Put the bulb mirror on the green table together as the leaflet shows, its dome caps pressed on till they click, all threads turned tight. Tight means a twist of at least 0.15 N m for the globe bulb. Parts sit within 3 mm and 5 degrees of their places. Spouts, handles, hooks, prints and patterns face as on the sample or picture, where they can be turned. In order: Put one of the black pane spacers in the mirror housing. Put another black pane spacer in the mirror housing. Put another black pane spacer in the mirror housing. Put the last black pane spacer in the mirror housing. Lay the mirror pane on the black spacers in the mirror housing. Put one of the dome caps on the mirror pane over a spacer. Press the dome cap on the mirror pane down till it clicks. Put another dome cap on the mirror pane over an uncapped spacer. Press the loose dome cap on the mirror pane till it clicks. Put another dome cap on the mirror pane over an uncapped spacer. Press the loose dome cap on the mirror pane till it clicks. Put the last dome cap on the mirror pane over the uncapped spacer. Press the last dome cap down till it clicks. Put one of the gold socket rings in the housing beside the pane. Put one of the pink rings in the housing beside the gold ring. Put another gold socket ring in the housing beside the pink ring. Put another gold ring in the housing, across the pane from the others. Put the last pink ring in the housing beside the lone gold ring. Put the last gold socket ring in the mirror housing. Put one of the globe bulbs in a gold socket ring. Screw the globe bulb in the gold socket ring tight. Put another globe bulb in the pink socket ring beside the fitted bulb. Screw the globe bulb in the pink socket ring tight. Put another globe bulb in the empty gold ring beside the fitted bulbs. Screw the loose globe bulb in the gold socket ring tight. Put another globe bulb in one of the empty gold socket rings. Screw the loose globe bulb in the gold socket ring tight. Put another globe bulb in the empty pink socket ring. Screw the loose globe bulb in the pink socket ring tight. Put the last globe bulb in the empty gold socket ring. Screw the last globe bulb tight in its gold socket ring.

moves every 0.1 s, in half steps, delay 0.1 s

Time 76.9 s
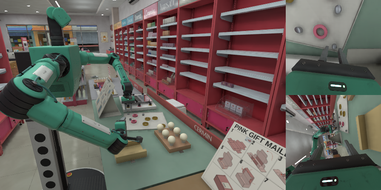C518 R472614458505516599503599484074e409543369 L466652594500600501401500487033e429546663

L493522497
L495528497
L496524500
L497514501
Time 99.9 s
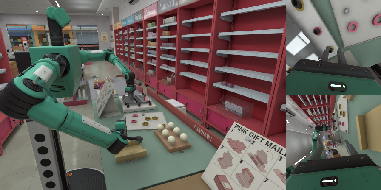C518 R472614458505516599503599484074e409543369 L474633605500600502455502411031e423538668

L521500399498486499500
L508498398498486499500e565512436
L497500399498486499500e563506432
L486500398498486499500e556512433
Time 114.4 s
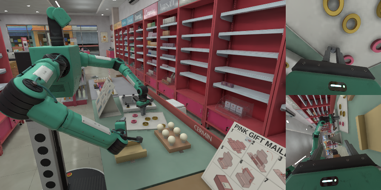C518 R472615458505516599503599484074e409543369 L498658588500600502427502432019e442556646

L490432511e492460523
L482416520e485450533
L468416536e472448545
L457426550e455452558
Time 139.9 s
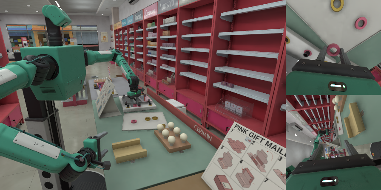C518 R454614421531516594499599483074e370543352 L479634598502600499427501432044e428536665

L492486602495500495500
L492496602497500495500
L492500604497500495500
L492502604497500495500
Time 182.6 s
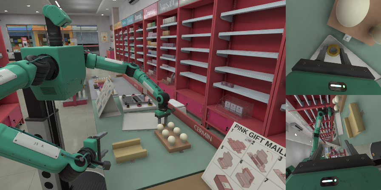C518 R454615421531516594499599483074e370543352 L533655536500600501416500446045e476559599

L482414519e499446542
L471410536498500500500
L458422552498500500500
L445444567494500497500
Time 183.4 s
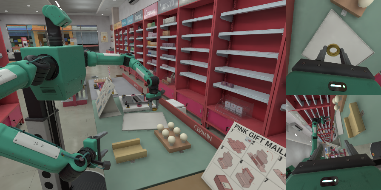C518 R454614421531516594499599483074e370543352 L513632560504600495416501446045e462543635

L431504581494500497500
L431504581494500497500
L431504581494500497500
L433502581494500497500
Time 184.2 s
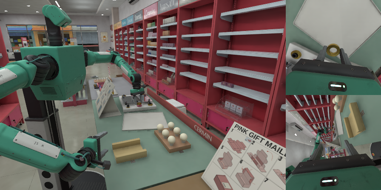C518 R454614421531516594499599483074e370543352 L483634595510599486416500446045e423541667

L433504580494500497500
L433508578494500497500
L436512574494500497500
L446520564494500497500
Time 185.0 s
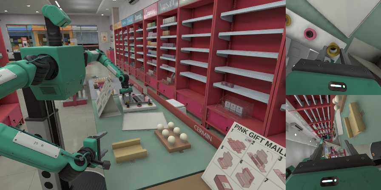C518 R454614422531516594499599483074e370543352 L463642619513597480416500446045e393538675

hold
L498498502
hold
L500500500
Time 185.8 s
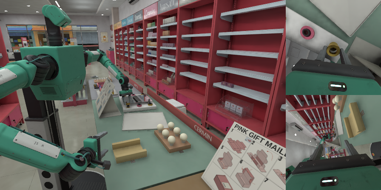C518 R454614422531516594499599483074e370543352 L463646619513597481416500446045e395539675

L501502494515500509500
L500504498520500514500
L500512500524500514500
L498518502522500514500
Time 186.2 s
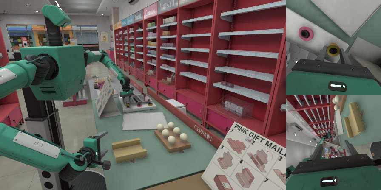C518 R454614421531516594499599483074e370543352 L464647618504600495416500446045e404541673

L498520502513500508500
L498518502
L498510502e513500496
L498502502e509496497
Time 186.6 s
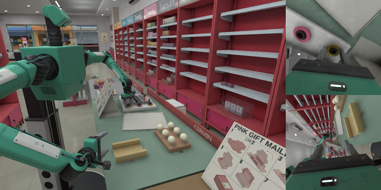C518 R454614421531516594499599483074e370543352 L463651618500600500416500446045e410542672

L498500502
hold
L498500502500500500512
hold
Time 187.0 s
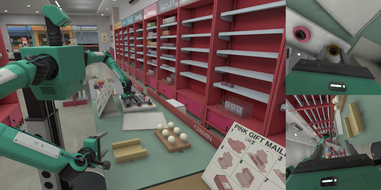C518 R454614421531516594499599483074e370543352 L463651618500600500416500446048e410542672

hold
hold
L498494500
L498478500
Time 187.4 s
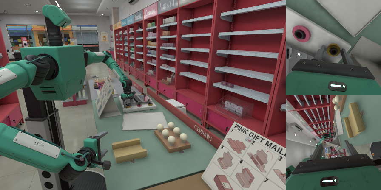C518 R454614422531516594499599483074e370543352 L463651619500600500416500446057e410542672

L498458500
L498434502502498500500
L500412500
L504404489500496500500
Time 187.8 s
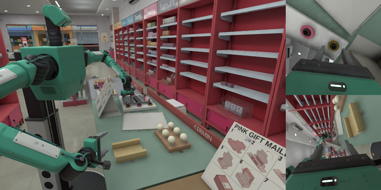C518 R454614422531516594499599483074e370543352 L463637618500600501416500445057e403539674

L513410474
L528440446500498500500
L543474420500498500500
L549494409500496500500e612502465
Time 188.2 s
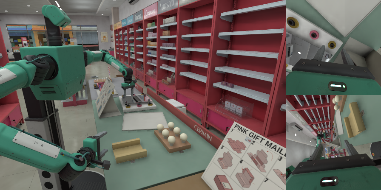C518 R454614422531516594499599483074e370543352 L470624607500600500418500443057e411539672

L549500407e616500454
L547500409500498500500
L547502409
L547502409498498500500
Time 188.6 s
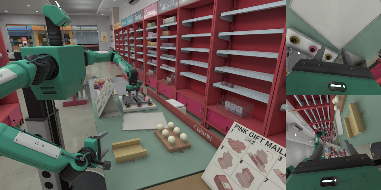C518 R454614421531516594499599483074e370543352 L482625584500600501419500442057e434540661

L549502409
L549500409500498500500e591506425
L547502409500496500503e585500422
L549500409e575504422
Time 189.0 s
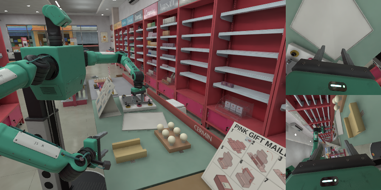C518 R454614421531516594499599483074e370543352 L492625567499600501420500440058e454541645

L549500409498498498500
L546502411
L546502411500498500500
L549502409500496500500
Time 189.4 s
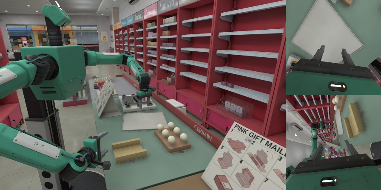C518 R454614421531516594499599483074e370543352 L503626546499600501421500439060e468544627

L549502409e547506409
L548500411498498498500
L548500411
L546506411500498500500
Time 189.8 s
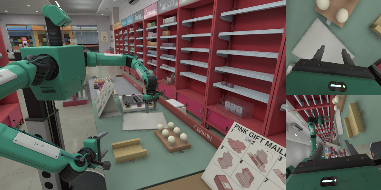C518 R454614421531516594499599483074e370543352 L515627526500600501422500437060e477546607

L545510417500496500500
L539518430
L530528446e509520426
L518536469
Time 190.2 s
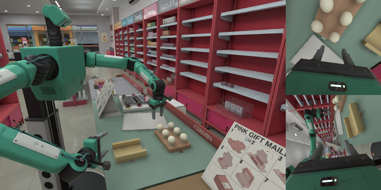C518 R454615421531516594499599483074e370543352 L523631510499600501423500436060e480550588

L508534487
L500520498
hold
L498498502
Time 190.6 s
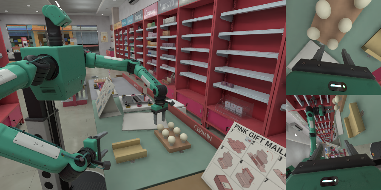C518 R454614421531516594499599483074e370543352 L525636508499600501423500436060e480553585

hold
L500500502
L504512501
L506526501498500500500
L504538501
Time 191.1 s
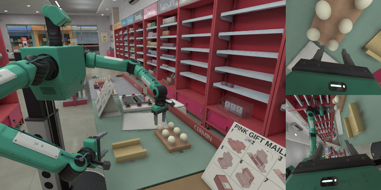C518 R454614421531516594499599483074e370543352 L526639508500600500423500436060e480555584

L502542500
L500538502
L500530502
L500516502
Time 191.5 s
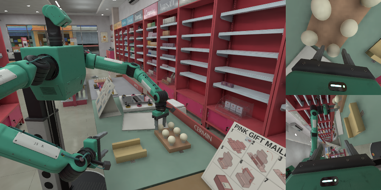C518 R454614421531516594499599483074e370543352 L526648508500600500423500436060e479560581

hold
hold
L498496502500500500495
hold
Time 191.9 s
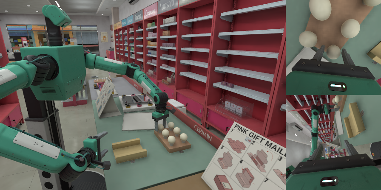C518 R454614421531516594499599483074e370543352 L526648508500600500423500436055e479561581

L498498502500500500495
hold
L497498504500500500495
Le501496494
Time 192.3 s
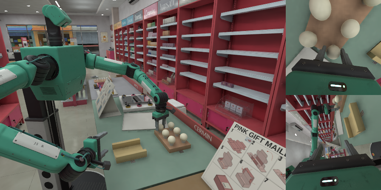C518 R454614421531516594499599483074e370543352 L526648508499600500423500436045e479561581

L498498502500500500495
hold
L498498502500500500495
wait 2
L499480504
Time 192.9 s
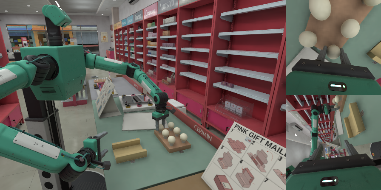C518 R454615421531516594499599483074e370543352 L526648508499600501423500436043e479560581

L499462504
L498446502
L495436503
L496418509e507456518
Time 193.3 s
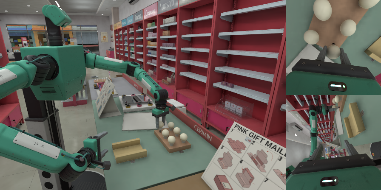C518 R454614421531516594499599483074e370543352 L526638508500600500423500436043e480555584

L496408522500498500500e505446531
L492426543500486500500e500458547
L489458563500472500500e493476560
L488484581500466500500e487488571
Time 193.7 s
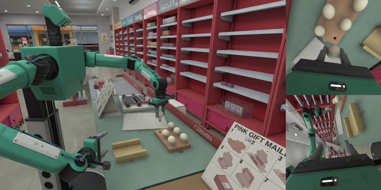C518 R454615421531516594499599483074e370543352 L525624514500600500428500431043e480546594

L488494591500464502500e482492576
L485500595500464502500e478496577
L485502597500464500500e474496577
L485502595500464500500
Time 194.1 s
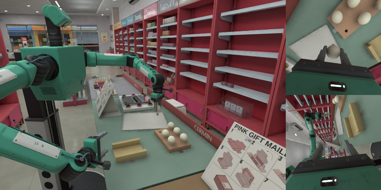C518 R454614421531516594499599483074e370543352 L522623533500600500449500414043e475544613

L485500595500464500500
L485502595500464500500
L487502597500462500500
L487502597500464500500e458492568
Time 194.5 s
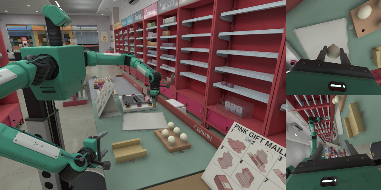C518 R454614421531516594499599483074e370543352 L519623554500600500475500403043e466544629

L485502597500464500500
L485500595500464502500
L485500595500464502500
L487502595500464500500
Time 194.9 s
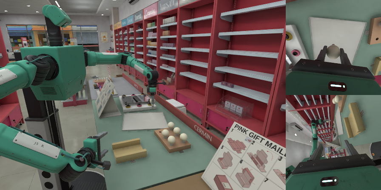C518 R454614421531516594499599483074e370543352 L517624575499600500503500400043e456543643

L485502595500464500500e450494550
L485500595500462500500e451490546
L487500595500464500500e450494544
L485502597500464500500e450496540
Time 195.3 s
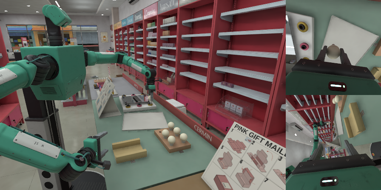C518 R454615421531516594499599483074e370543352 L513625598500600499534500406043e444542654

L485502595500464500500
L485502595500464500500
L485502595500464500500
L487500595500464500500
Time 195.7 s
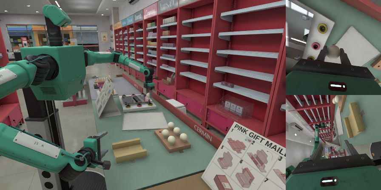C518 R454614421531516594499599483074e370543352 L510625616500600499555500417043e433541662

L487500593502464500500
L487502593502464500500
L485502595500462500500e464492518
L485502595500462500500
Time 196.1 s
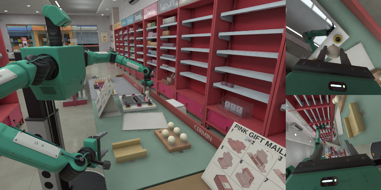C518 R454614422531516594499599483074e370543352 L507626640500600500579500438043e424541667

L485500595500464500500
L486500593500464500500
L486500593500464498500
L487502595502464498500
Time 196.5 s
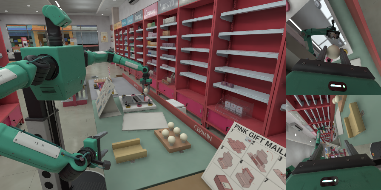C518 R454614422531516594499599483074e370543352 L504626660500600499593500462043e417540670

L487502595500464500500
L486502593500464500500
L485502595500464500500
L486500593500464500500e506498499
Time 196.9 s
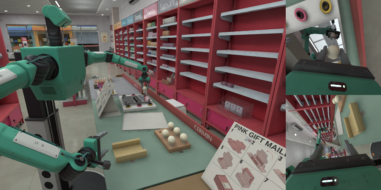C518 R454614422531516594499599483074e370543352 L502627681500600499599500489043e414541671

L486500591502464500500
L488502581502464500500
L489508571500466500500
L491510559500472500500
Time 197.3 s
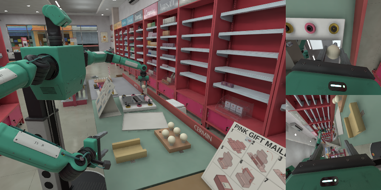C518 R454614422531516594499599483074e370543352 L499628698500600499599500513043e417542670

L492514547502480500500
L492522533504490501500
L494526521
L496516509502500502500
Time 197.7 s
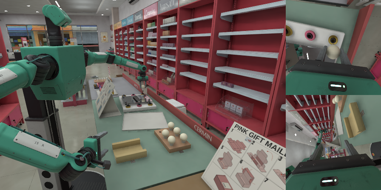C518 R454614422531516594499599483074e370543352 L498632707499600501597500525043e420545668

L497504504
hold
hold
hold
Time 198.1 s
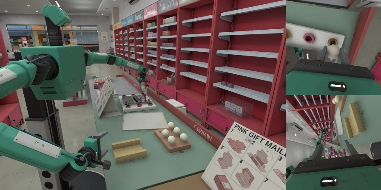C518 R454614422531516594499599483074e370543352 L498634708498600501597501525043e421545667

hold
L498496498
L499496496
hold
hold
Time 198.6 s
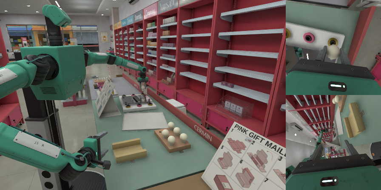C518 R454614422531516594499599483074e370543352 L498634708498600501597501525043e421545668

hold
L494506501
L491512503498500500500
L494516501
L496516497
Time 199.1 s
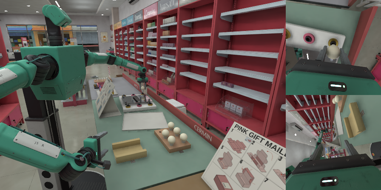C518 R454614422531516594499599483074e370543352 L497636708499600500597501525043e422546667

L498516498
L498514500
hold
hold
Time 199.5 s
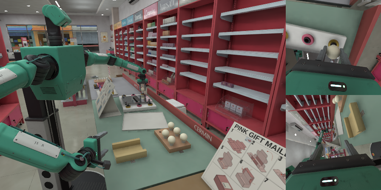C518 R454614421531516594499599483074e370543352 L497638708499600500597501525043e423547667

hold
L498506500500526498500
L498506500500554498500e504500501
L498506500500580500500
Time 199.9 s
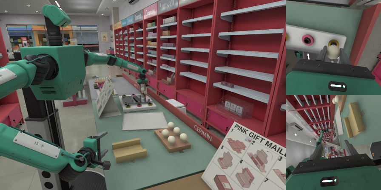C518 R454614421531516594499599483074e370543352 L497638708499600500600501506043e422547667

L498506498500598500500
L498506498500608500500
L498506498500610500500e502504498
L498506500500610500500
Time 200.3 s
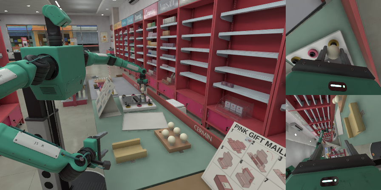C518 R454614422531516594499599483074e370543352 L497639708499600501582501443043e422547667

L496506499500610500500
L496506499500610500500e502500498
L496506499498610500500
L496506499498610500500
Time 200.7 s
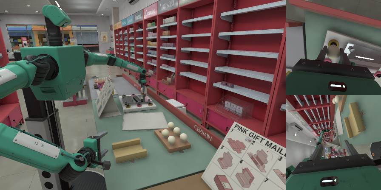C518 R454614421531516594499599483074e370543352 L497639708500600501515501401043e422547667

L496504499500610500500
L496504501500610500500
L496504501500610500500e504504499
L498504502500610498500
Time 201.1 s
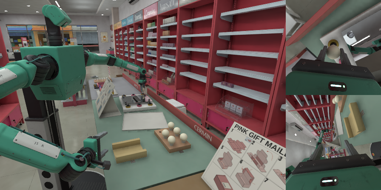C518 R454614421531516594499599483074e370543352 L497639708500600500438500422043e421548667

L498504502500608500500
L498504502500610500500
L497504504500610498500e504502499
L497504504500610498500
